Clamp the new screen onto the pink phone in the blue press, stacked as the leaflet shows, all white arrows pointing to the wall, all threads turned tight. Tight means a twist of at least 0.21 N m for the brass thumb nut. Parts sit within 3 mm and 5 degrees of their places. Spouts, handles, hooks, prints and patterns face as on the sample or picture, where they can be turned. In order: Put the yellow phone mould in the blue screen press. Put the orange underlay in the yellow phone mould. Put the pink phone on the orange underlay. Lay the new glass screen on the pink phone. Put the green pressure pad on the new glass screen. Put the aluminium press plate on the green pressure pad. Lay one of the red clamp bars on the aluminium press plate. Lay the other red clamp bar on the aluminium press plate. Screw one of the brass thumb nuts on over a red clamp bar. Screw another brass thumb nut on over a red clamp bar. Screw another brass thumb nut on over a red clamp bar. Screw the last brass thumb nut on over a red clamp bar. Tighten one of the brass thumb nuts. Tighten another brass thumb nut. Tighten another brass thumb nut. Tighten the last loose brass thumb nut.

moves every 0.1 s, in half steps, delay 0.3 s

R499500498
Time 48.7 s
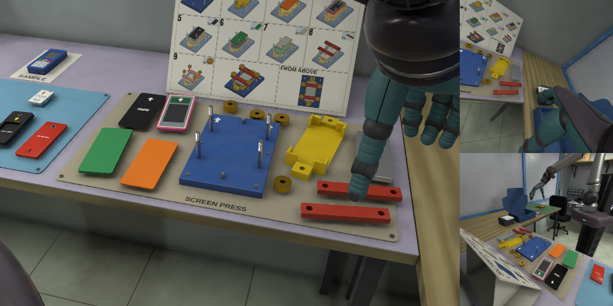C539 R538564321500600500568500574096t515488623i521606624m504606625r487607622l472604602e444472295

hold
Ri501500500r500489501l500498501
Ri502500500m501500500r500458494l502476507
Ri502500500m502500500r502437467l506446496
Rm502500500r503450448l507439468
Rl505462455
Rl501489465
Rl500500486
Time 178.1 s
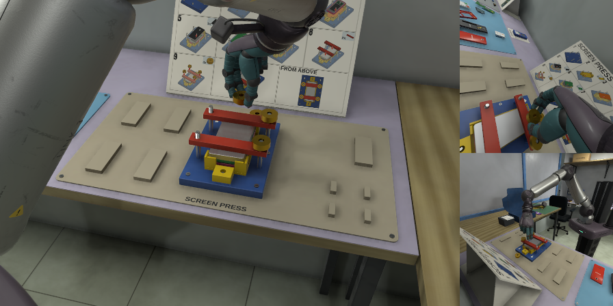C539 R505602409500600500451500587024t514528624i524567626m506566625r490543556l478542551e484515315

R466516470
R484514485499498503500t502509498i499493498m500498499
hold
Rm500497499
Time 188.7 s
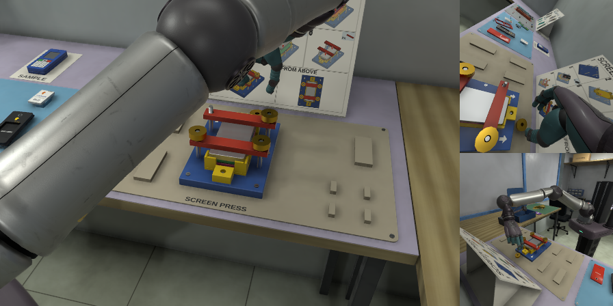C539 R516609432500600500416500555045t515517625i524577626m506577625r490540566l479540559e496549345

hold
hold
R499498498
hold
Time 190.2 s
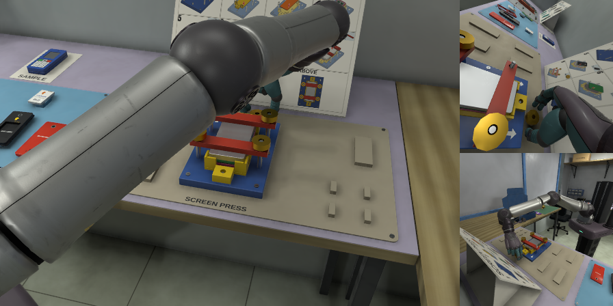C539 R517625433500600499416501555045t515517625i524577626m506577625r490540566l479540559e497556347

Rt500513500i500487500m500488500
Rt500513500i500487500m500488500
Rt500505500i500494500m500493500
Rt500499499i500500499
Rt501507498i499495499m500498499
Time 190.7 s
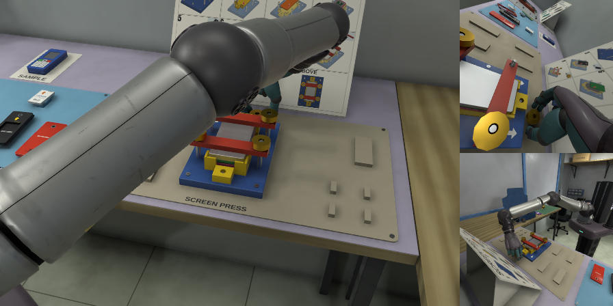C539 R517626433501600499416501555032t515523625i524570626m506571625r490540566l479540559e498557347

Rt502514496i499492498m500496498r500500497l500500498
hold
Rr500500497l501500497
R499492496t501511498r500500497
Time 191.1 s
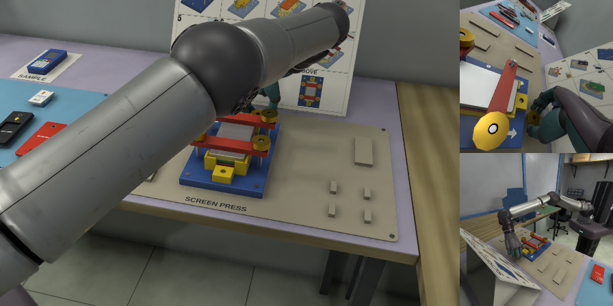C539 R517626433501600499416501555026t515525625i524567626m506565626r490540566l479540559e498557347

R499486496l501501498
R499474496t502511498r500500497l500500498
R499464498
R499460498r500501497l500500498
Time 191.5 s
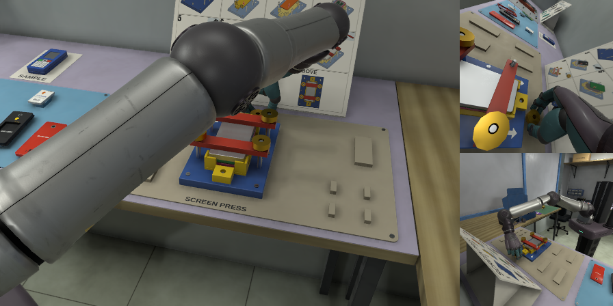C539 R517626433501600499416501555024t514527624i524566626m506565625r490540562l479540556e498557347

R499464498t502512497l500501498
R499476498t502514496i499492497m500495498r500501498l500501498
Rt502515496i499491497r500501498l500501498
Rt503516496m500494498
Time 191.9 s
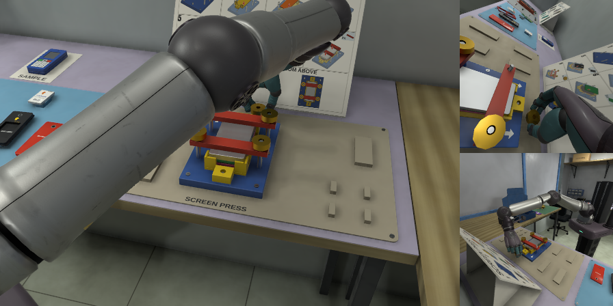C539 R517621433501600499416501555024t514526625i524566626m506565625r490540559l479540554e497555347

Ri498490498r500501499l500501499
Rr499502499
R499498496
hold
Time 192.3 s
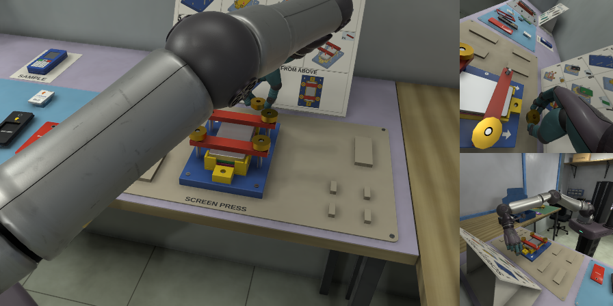C539 R517618433501600499416501555023t514527624i525566625m507565625r490541557l478541551e497554347

hold
hold
R499482498
R499464496
R496434495500490500500
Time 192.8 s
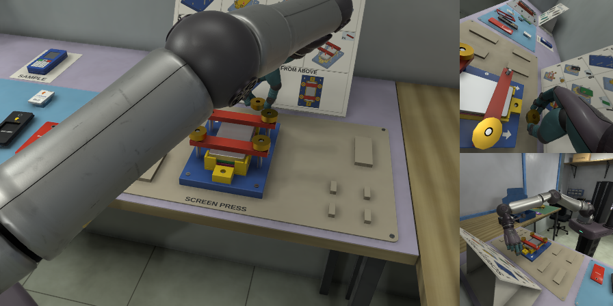C539 R517618433501600499416501555023t515527624i524566626m507565625r490543556l478542551e497554347

R487416488501478502500
R463420473501456502500
R437436455501434502500
R417462441500418500500
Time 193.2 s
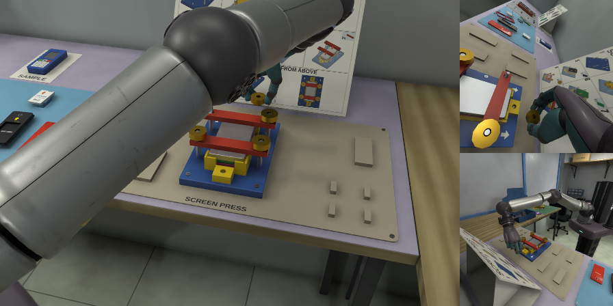C539 R517614433501600499416501554023t515527624i524566626m507565625r490543556l478542551e496553347

R411480434500412500500
R411498436501420502500
R420506442501432502500
R440512456499454503500
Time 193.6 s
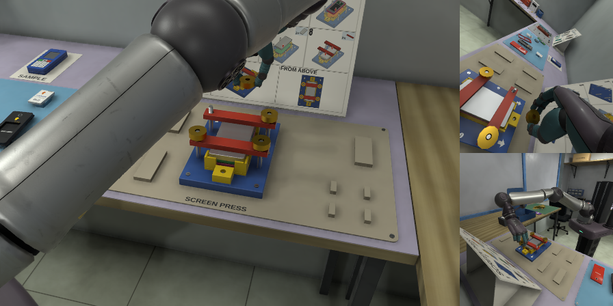C539 R509603428500600500403500526023t515527624i524566626m507565625r490543556l478542551e493549348

R461512469498472501500
R479512482
R490510491t502511498i499492498m499496499
hold
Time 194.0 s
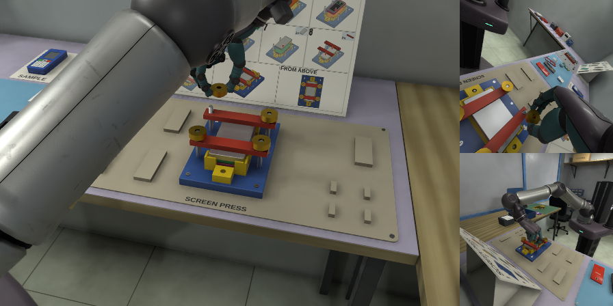C539 R496603419500600501401500486023t515527624i524566626m507565625r490543556l478542551e490541345

hold
hold
hold
hold
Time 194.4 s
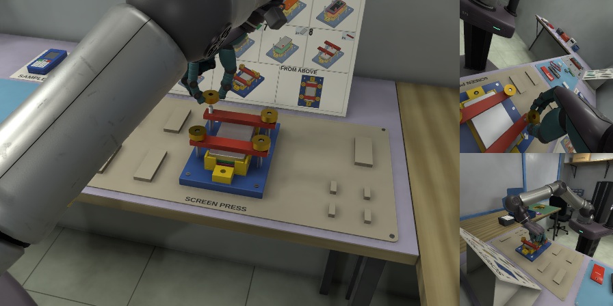C539 R493605417500600500402500481024t515527625i524566626m506565625r490543556l478542551e489540345

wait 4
R499500496
R499506496
R499510496
R499512496
R501514497
R501514497
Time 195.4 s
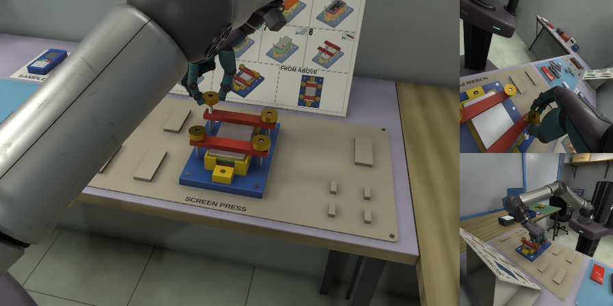C539 R493606417500600500402500481024t515527625i524566626m506565625r490543556l478542551e490540345

R501514497
R499510498t502513496i498491497m500496498
R499506496t503514496
Rt503516496i498490497m500495498
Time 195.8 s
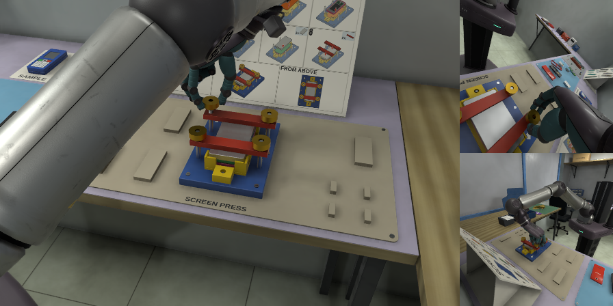C539 R493609417500600500402499481024t515527625i524566626m506565625r490543556l478542551e490541345

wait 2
R496500495t502509498i499494499m500497499
R490502491t500502500i500499500m500499500
R485502476t500498500i500502500m500502500
R478502461t500497500i500505500m500504500
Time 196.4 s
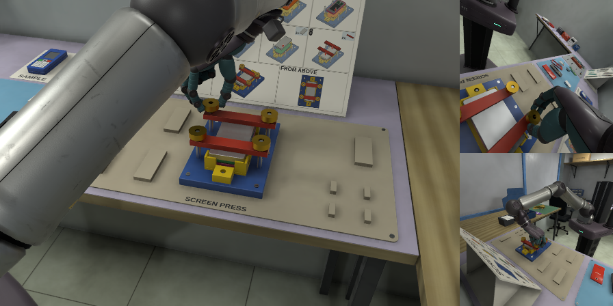C539 R493610417500600500402500481023t515527624i523566626m506565625r490543556l478542551e490541345

R469502456t502495499i500509500m500509500r500499501l500499501
R459502464m500508500r500499502
R449502482t503502499r500498506l501498505
R446500503t502506500r500499504l501499503
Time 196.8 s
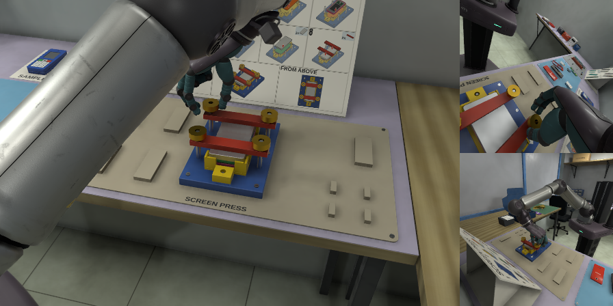C539 R491610414500600500402500481035t512517625i523569626m506567625r490543556l478542551e490538343

R454500525t500508500l501499506
R468500541r500498503
R492500550t494505499r500498503l500499504
R517502547t492500500r500499503
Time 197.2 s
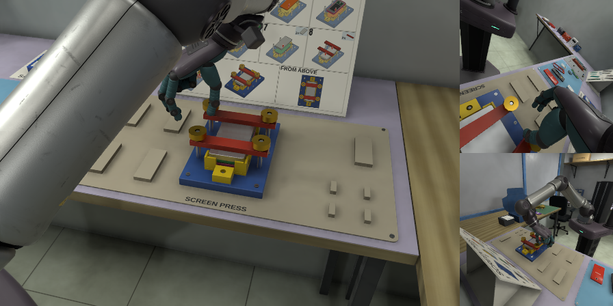C539 R484610411500600500402500481043t520516624i523574626m506574625r490541561l478540555e489533339

R539502533t493496500
R550500514t495493501r500501501l501500500
R550500491t498492501r500501501
R543500472t500492501r500501501
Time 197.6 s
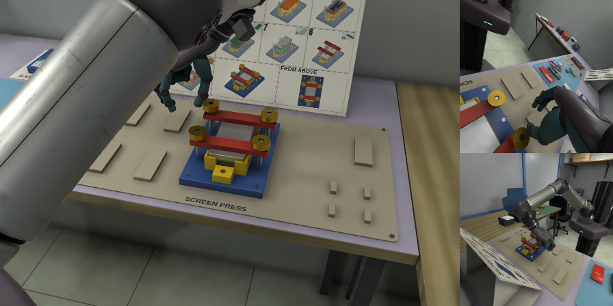C539 R482610418500600500402500481033t515526623i523574626m506574625r490539564l478539559e487537344

R527500456t503493501
R509498448t505495501r500500501
R485500452t507498500
R467498461t506501500
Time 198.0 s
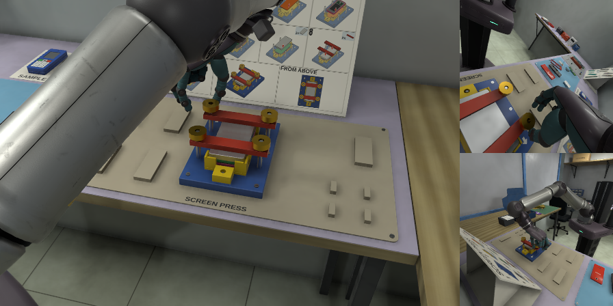C539 R490610418499600500402499481041t508518624i523574626m506574625r490540565l479539559e489541346

R455500480t506503500
R448498497t504506500
R454498521t502507500
R465500538t498508500
